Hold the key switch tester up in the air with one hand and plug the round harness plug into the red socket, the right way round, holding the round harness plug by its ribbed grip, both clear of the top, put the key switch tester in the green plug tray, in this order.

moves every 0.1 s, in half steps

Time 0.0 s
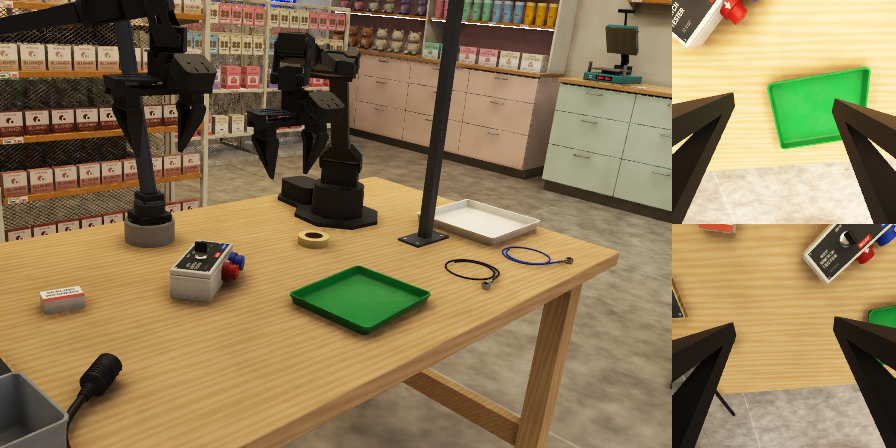C518 R439550475498600500575502566066 L484563509500600502576498565066

R497484500500500494500 L500480500494500502500
R497490487501486492500 L494486500497494503500
R492502467501464486500 L487498498500484506500
R485510447501444483500 L480510496504474507500
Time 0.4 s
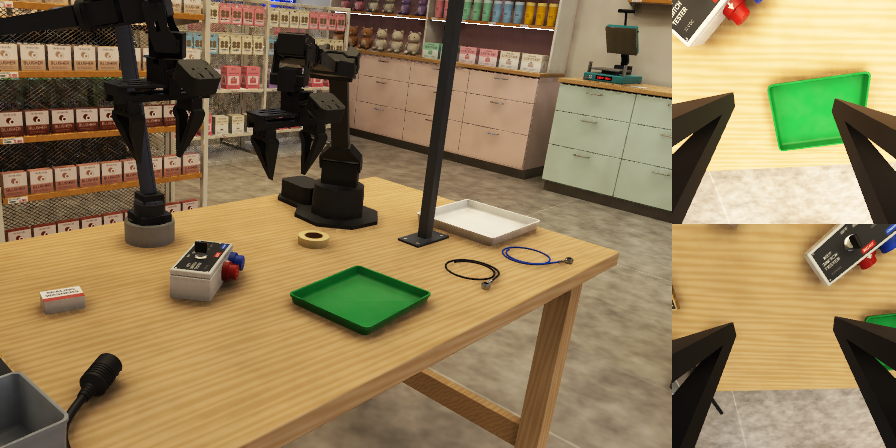C518 R439553473499600500566500575066 L483564509499600503572498569066

R483512432501436477500 L476518494508470509500
R483516430501434477500 L475518490508468509500
R486518433501434477500 L474514488506468510500
R487522437501432477500 L475512487504468510500
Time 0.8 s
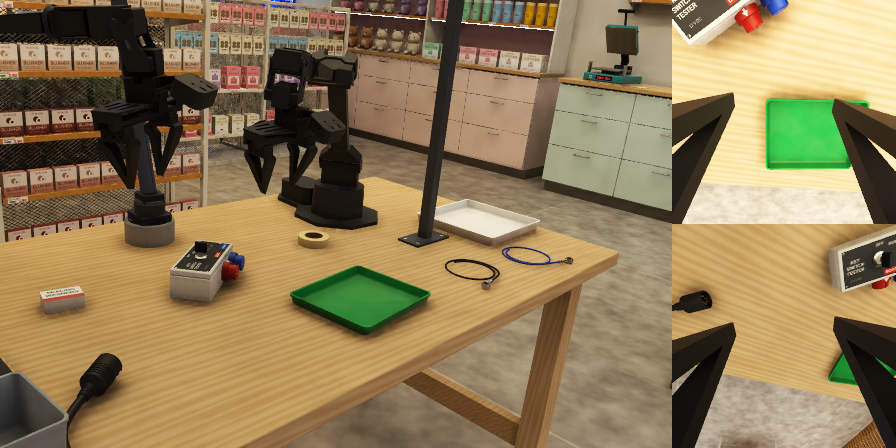C518 R437558464506600502536495593066 L480569508495599509561496580066

R488522438501432477500 L475512487504468510500
R488522438501432477500 L475514487506468510500
R487520440501434477500 L477518489506468510485
R488524438500434479500 L478522493508468509500
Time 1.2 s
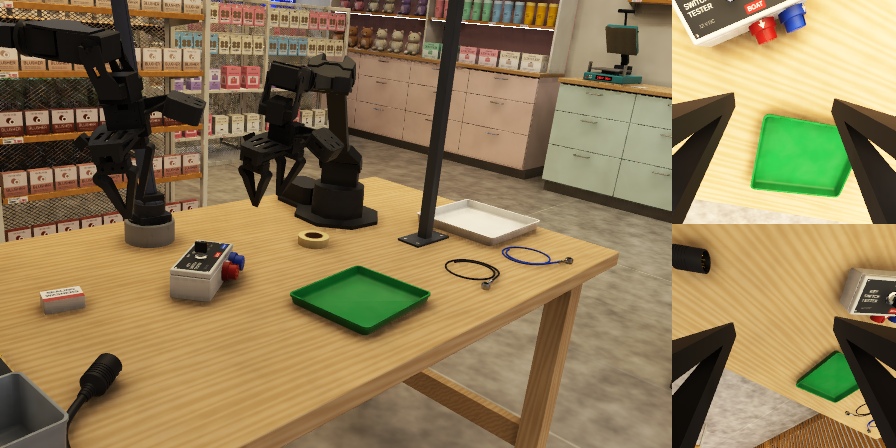C518 R435566453514599509491492599066 L475574507488598514544493590061

R488530438501434480500 L479522494508468509476
R491534439503432482500 L480526496511466509500
R491534439503432482485 L480526496511466509500
R493538437503434482500 L479524494509466511500
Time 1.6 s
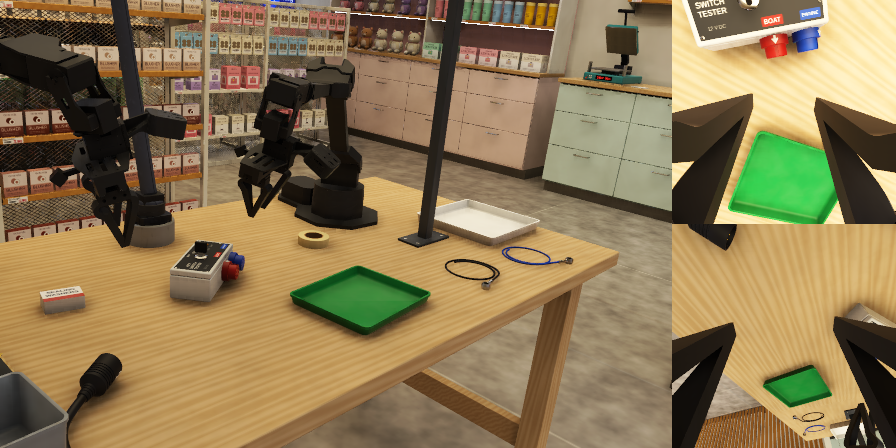C518 R434573444517597516451494587062 L472580507481597517527489596042

R491540439503434482481 L481524493508468509500
R494536439503434482500 L479524494508470509500
R497528436501432480500 L478526496507476508500
R500526436501432480500 L477524499502482506500
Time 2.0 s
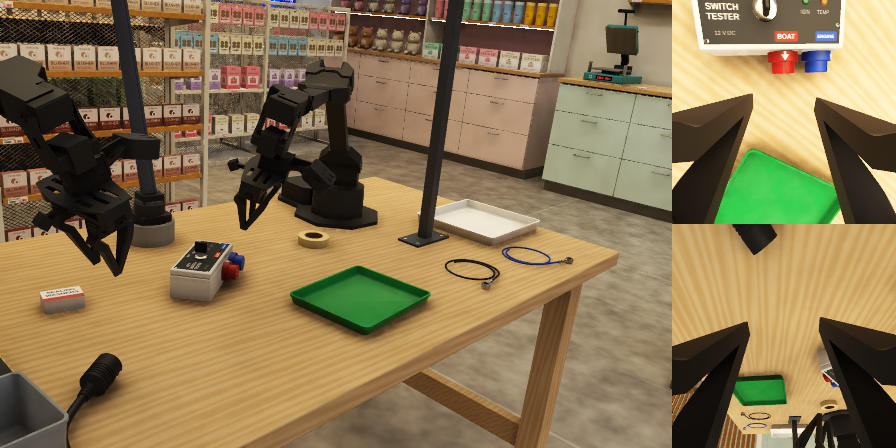C518 R432580435517595525421499561047 L468585506474595519513484598042

R501522435500432479500 L480520504
R498526438501436480500 L480520507495494504500
R495530440500440482500 L477520510495500504500
R495542451501450486500 L474520510
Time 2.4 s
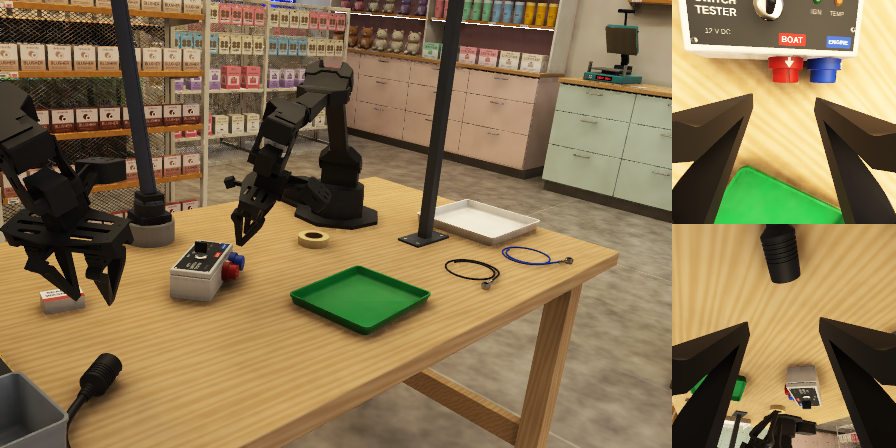C518 R431587426515594532404506527047 L466593507473594519509483598042

R498558464501466489500 L475522508497502503500
R503574479502480493500 L475526508
R508584491500490494500 L477530510
R506574498 L478526509
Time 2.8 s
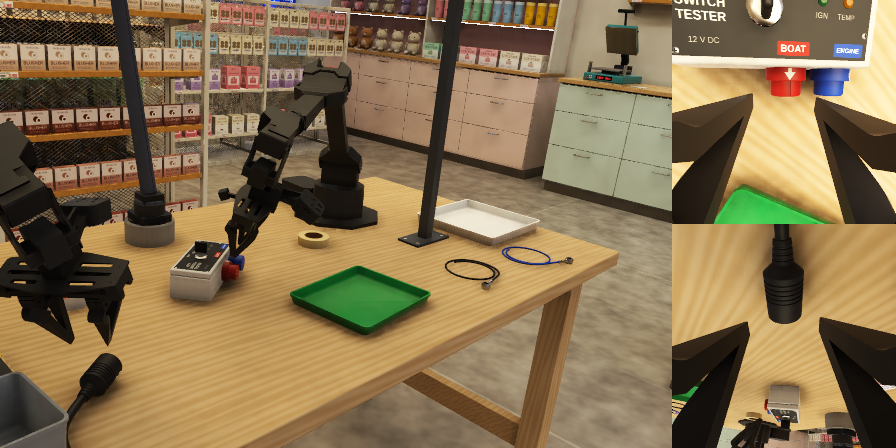C518 R431600423513593535401508515047 L464599508473594519509483598042

R504544499
R504516499 L487500503
hold
hold
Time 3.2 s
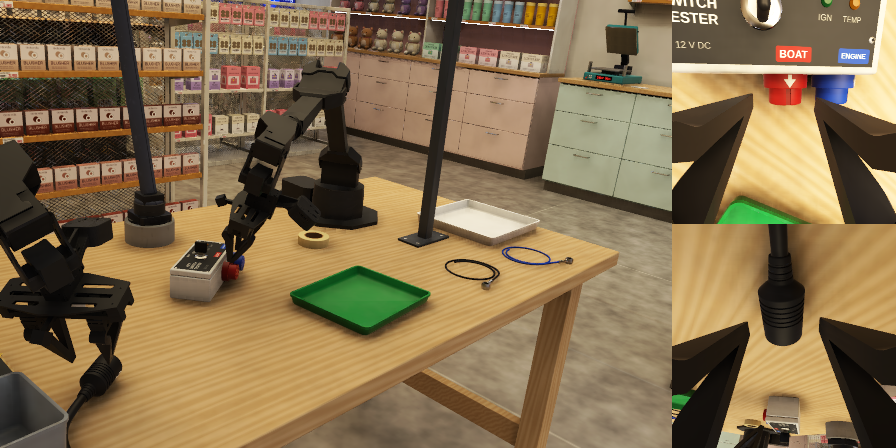C518 R431604423513593535401508515047 L463601509473594519509483598042

R506504498499502498500 L487500503497498503500
R509520498496506498500 L478516506498492504500
R510532496494506500500 L474530510498490504500
R511536501 L472534511498494504500
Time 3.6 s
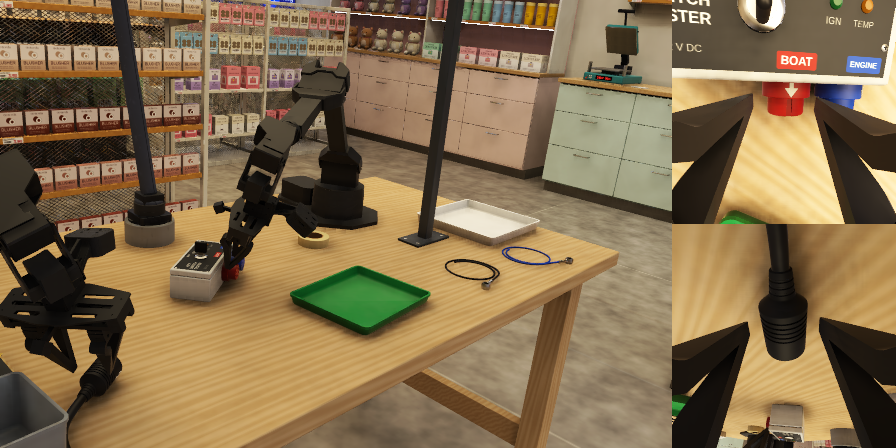C518 R431608422514593533402509517047 L461605510471594518505483598042

R510534505 L477534510
R509530508 L483532507
R508520506 L488522505
R508508506
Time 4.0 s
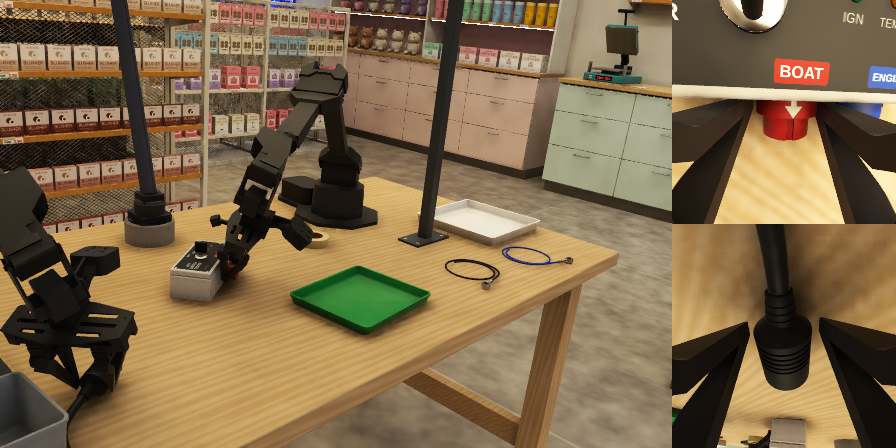C518 R432614422513594532402508518047 L460611511470594518504483598042

hold
hold
R507494505500498497494 L489492502
L486484502495502504500
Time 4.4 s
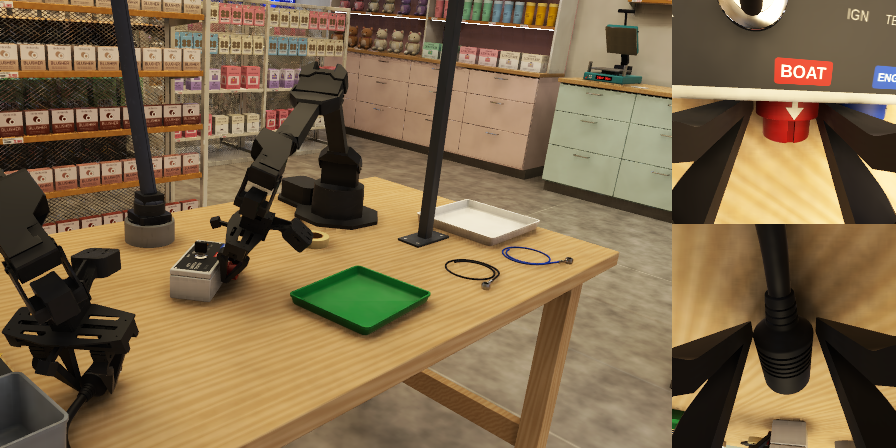C518 R432614422513594532402508518041 L460611511470594517504483598041

R508492503502496496460 L483474502494500505460
R507490502500498494460 L482472500
R507490502
L482470497494502505500
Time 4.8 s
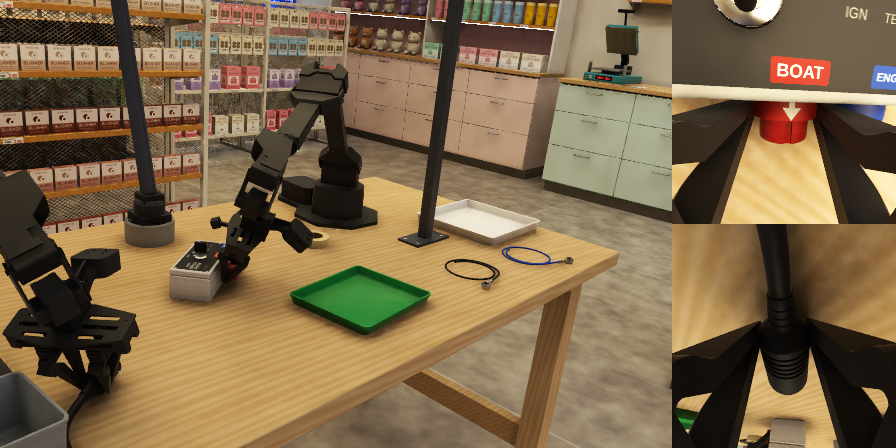C518 R432614423514593533402509517029 L460612511470594517504483598036

hold
hold
hold
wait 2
R511470498498498494500 L488450492493500504500
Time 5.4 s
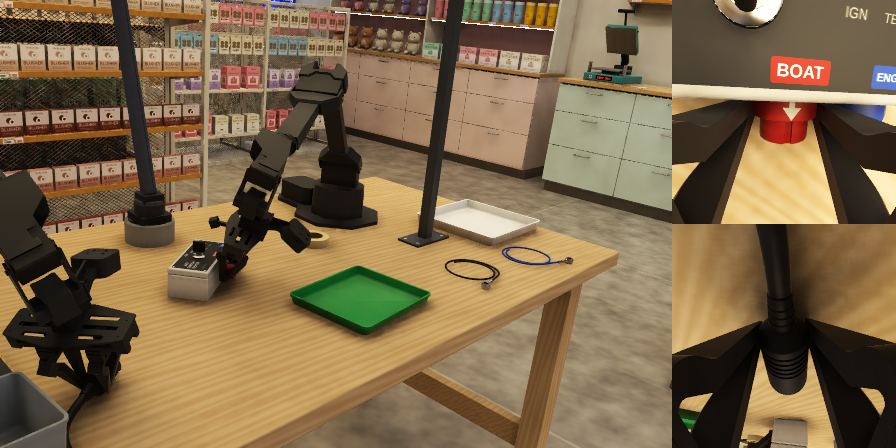C518 R432614423514593533402509517028 L459612511469594517504483598036

R517454498495498491500 L486430491490500504500
R519442497 L487406488490500506500
R521434497491500489500 L487386485487504509500
R518430500487500488500 L485380486482508516500
